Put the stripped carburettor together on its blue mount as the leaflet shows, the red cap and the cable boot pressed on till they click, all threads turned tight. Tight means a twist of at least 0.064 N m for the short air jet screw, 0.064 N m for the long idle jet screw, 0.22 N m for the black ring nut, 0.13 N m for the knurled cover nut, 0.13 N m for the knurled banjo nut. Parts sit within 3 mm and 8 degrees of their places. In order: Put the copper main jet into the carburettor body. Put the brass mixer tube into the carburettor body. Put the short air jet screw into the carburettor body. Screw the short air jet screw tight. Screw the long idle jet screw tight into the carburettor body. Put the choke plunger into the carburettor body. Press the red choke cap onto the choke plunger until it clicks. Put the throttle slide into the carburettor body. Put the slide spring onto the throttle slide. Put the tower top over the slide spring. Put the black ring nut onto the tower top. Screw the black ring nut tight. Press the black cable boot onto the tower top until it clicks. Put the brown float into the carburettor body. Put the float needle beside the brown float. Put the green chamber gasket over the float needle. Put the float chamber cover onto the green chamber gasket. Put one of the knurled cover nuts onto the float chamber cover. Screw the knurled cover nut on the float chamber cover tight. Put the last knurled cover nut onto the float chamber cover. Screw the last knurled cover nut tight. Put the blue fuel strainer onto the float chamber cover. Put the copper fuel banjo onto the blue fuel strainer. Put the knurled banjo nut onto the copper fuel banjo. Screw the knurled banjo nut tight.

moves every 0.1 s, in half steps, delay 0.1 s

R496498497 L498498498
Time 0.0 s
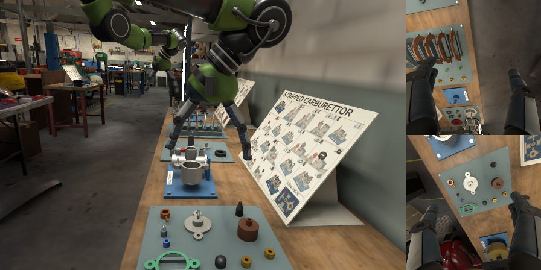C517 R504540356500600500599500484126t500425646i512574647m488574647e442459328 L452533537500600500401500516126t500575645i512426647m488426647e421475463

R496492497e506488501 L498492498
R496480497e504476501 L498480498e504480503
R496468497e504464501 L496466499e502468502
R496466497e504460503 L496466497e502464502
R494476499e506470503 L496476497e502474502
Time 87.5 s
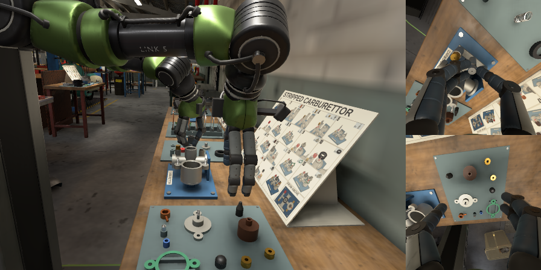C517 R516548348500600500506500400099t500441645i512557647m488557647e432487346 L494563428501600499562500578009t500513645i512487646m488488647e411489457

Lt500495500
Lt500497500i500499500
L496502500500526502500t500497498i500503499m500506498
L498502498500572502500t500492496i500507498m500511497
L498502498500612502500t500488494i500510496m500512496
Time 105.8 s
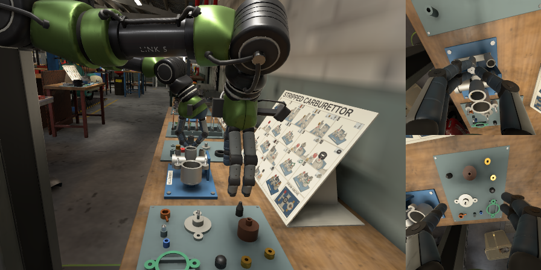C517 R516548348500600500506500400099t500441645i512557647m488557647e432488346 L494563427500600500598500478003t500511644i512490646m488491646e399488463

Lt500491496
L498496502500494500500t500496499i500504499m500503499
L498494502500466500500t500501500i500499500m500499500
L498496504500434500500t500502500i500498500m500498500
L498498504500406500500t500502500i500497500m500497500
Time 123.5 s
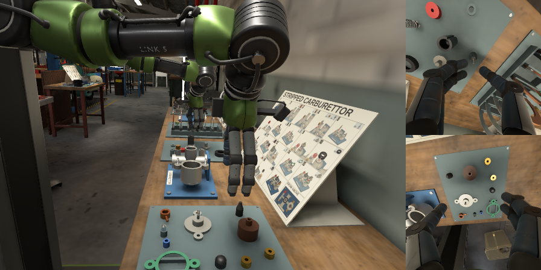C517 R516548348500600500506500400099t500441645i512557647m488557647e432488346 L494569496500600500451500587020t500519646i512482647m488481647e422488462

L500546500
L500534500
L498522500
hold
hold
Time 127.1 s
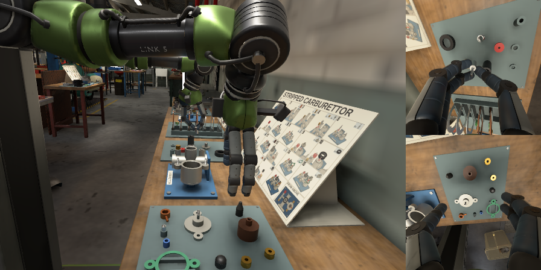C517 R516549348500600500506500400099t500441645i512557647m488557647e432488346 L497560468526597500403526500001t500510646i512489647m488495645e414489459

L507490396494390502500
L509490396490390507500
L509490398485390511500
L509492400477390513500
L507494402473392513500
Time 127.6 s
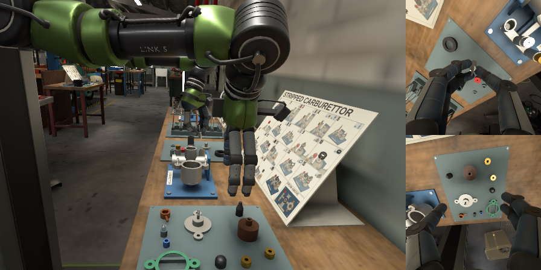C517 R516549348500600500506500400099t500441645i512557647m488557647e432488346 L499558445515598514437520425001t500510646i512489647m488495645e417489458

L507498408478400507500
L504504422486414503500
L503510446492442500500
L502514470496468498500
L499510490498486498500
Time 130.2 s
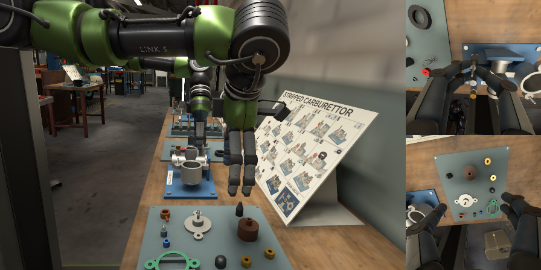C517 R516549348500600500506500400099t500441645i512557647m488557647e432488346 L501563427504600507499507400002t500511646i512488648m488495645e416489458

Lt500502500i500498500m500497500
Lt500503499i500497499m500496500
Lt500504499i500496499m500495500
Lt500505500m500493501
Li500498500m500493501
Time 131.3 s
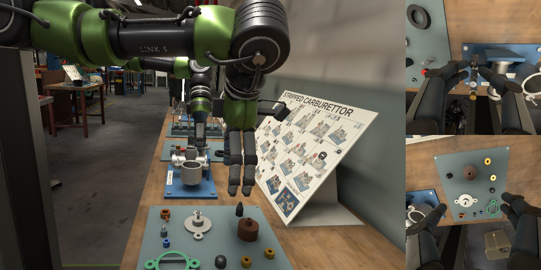C517 R516549348500600500506500400099t500441645i512557647m488557647e432488346 L501563427504600507499507400016t500517645i512484647m488485646e416489458

L493450522500494500500
L486448545498486502500t500504500i500496500m500495500
L478472579496476502500t500508500i500491500m500491500
L470502607494468502500
L464532624494464504500
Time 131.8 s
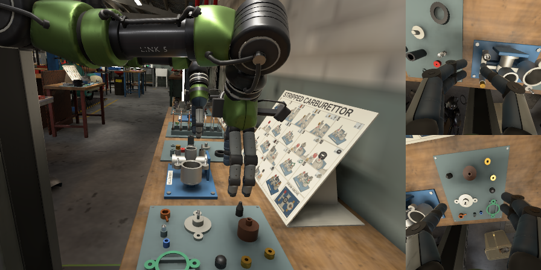C517 R516549348500600500506500400099t500441645i512557647m488557647e432488346 L497555440502600505512505401029t500524645i512477647m488478646e408489459

L463546628494462504500
L462554618494464502500
L463558602496468500500
L462560570498476500500
L466558542500484500500
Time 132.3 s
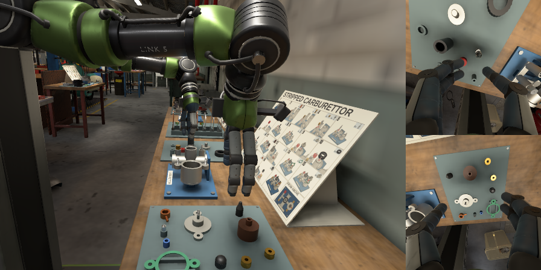C517 R516549348500600500506500400099t500441645i512557647m488557647e432488346 L489567464500600500538499407033t500525645i512475647m488476646e402489457

L473550517
L478540501502496500500
L486524495
hold
hold
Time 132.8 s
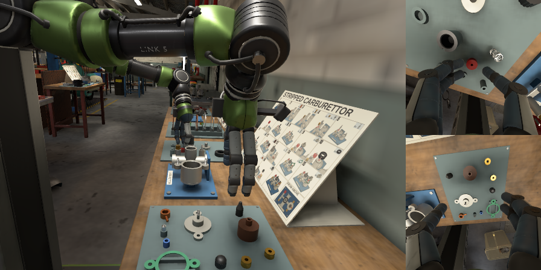C517 R516548348500600500506500400099t500441645i512557647m488557647e432487346 L485575466500600500542500409033t500525645i512475647m488476646e401489456

hold
L498512502
L498524502
L498528502
L498524500
L500514500
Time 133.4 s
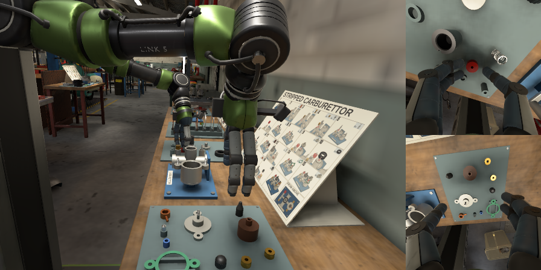C517 R516549348500600500506500400099t500441645i512557647m488557647e432487346 L485579466500600500541500409033t500525645i512475647m488476646e403489457

hold
hold
Lt500496500i500505500m500504500
Lt500495500i500506500
Li500506500m500505500
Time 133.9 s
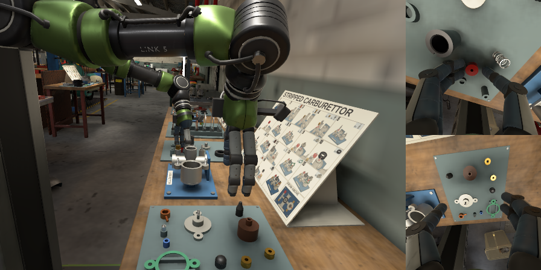C517 R516548348500600500506500400099t500441645i512557647m488557647e432488346 L485581466500600500541500409027t500522645i512479647m488478646e403489457

Lt500495500i500506500m500505500
Lt500495500i500506500m500505500
Lt500495500i500506500m500505500
Lt500495500i500506499m500505500
Lt500499500i500502499m500501500
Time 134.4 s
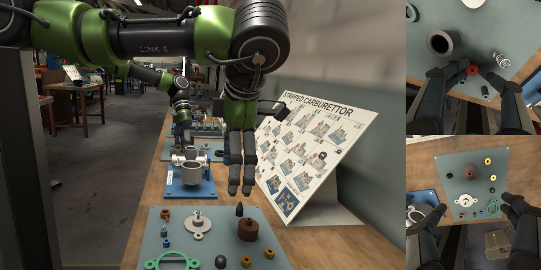C517 R516549348500600500506500400099t500441645i512557647m488557647e432487346 L485581466500600500541500409015t500517646i512485647m488484647e403489457

Lt500493497i500506497m500504498
Lt500487494i500510496m500509496
Lt500484493i500513495m500512495
L498492500
L498482500i500513495
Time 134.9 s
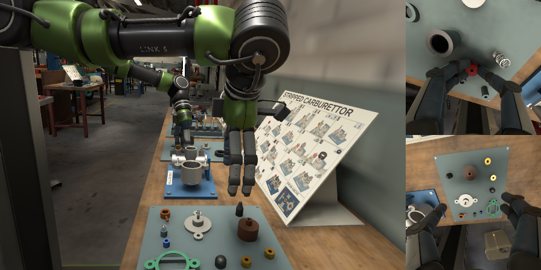C517 R516549348500600500506500400099t500441645i512557647m488557647e432488346 L485581466500600500541500409012t500515645i512486647m488485646e403489457

L498472500
L498468500
L498476500
hold
hold
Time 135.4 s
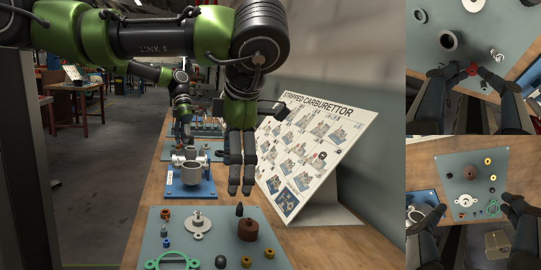C517 R516548348500600500506500400099t500441645i512557647m488557647e432488346 L485575466500600500541500409012t500515645i512486647m488485646e401489456

hold
L502488492500504500500
L507476480500510500500
L518460455500524500500
L530450427500536500500
L543444402500548500500
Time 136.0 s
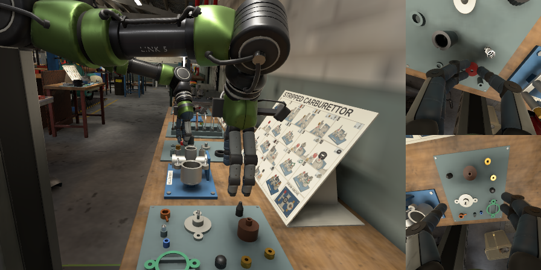C517 R516548348500600500506500400099t500441645i512557647m488557647e432487346 L487571461500600500533500405012t500515645i512486647m488485646e402489458

L550444386500554500500
L552446383498556502500
L550450386498556502500
L543462402498548500500
L532478422498538500500
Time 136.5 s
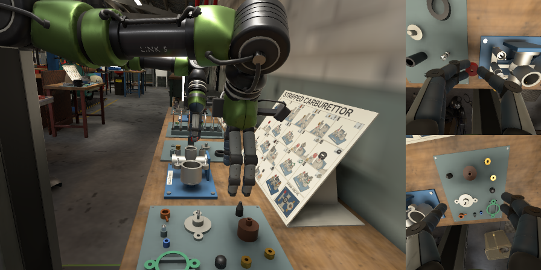C517 R516549348500600500506500400099t500441645i512557647m488557647e432488346 L499559436500600501491501400012t500515645i512486647m488485646e417489458

L519492451498524500500
L509502474498514500500
L503504490
hold
hold
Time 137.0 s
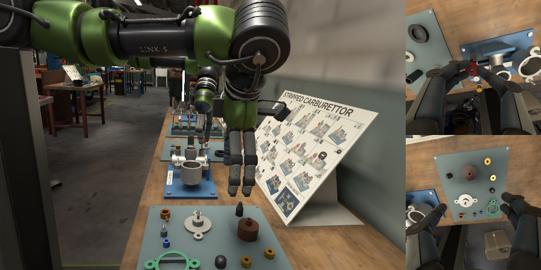C517 R516549348500600500506500400099t500441645i512557647m488557647e432488346 L503558427500600501476501403012t500515645i512486647m488485646e422488457

hold
L498508502
L498518502
L498524502
L498522500
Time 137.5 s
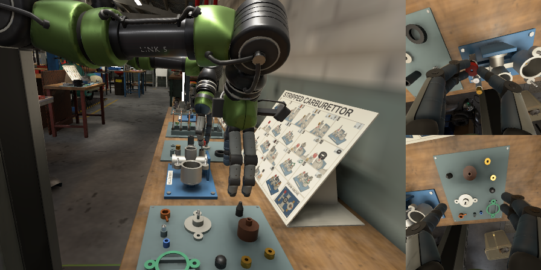C517 R516549348500600500506500400099t500441645i512557647m488557647e432488346 L503561427500600500476500403012t500515645i512486647m488485646e423488457

L498520500
L498518500
L498512500
hold
hold
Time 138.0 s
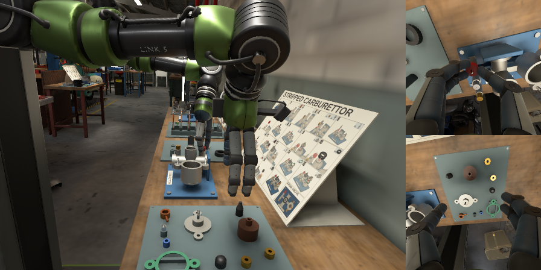C517 R516549348500600500506500400099t500441645i512557647m488557647e432488346 L503564427500600500476500403012t500515645i512486647m488485646e424488457

hold
L498504502
L498510502t500487495m500513495
L498514502
L498514500
hold
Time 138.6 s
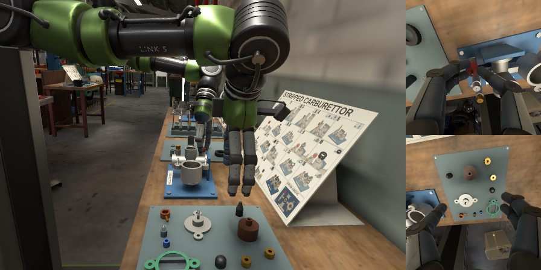C517 R516548348500600500506500400099t500441645i512557647m488557647e432487346 L503566427500600500476500403012t500515645i512487646m488485646e424488457

hold
L498504502
L498498502
L498494502
L498494500
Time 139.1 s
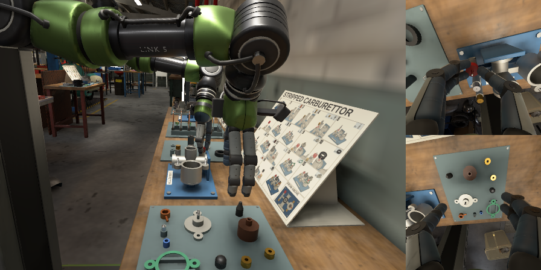C517 R516549348500600500506500400099t500441645i512557647m488557647e432488346 L503565427500600501476501403012t500515645i512487646m488486646e424488457

L498494500
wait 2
L498496500
L498498500t500489496i500509497m500509497
Lt500496499i500503499m500503499
Lt500501500i500499500m500499500
Lt500502500i500498500m500498500
Lt500503500i500497500m500497500
Lt500504500i500497500m500497500
Lt500503500i500497500m500497500
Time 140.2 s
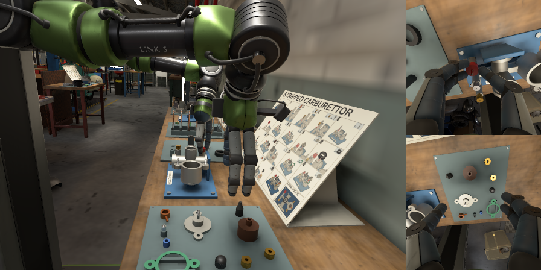C517 R516549348500600500506500400099t500441645i512557647m488557647e432488346 L503565427500600500476500403019t500519645i512483647m488482646e424488457

Li500496500
Lt500501500
hold
Lt500501500
hold
Lm500499500
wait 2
L498480504
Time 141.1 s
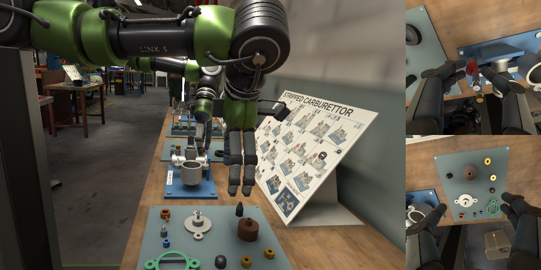C517 R516549348500600500506500400099t500441645i512557647m488557647e432488346 L503565427500600500476500403026t500522645i512479647m488479646e424488457

L497462514t500504500i500496500m500496500
L494450540
L490454572500498500500
L488470608
L485486631
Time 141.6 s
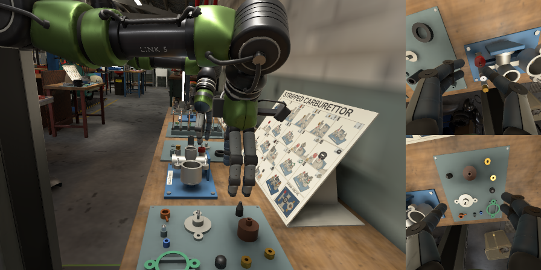C517 R516549348500600500506500400099t500441645i512557647m488557647e432488346 L502557436500600500477500403033t500526645i512476647m488475646e420488459

L485498643
L482506645500498500500
L481512637
L480518625
L475528597
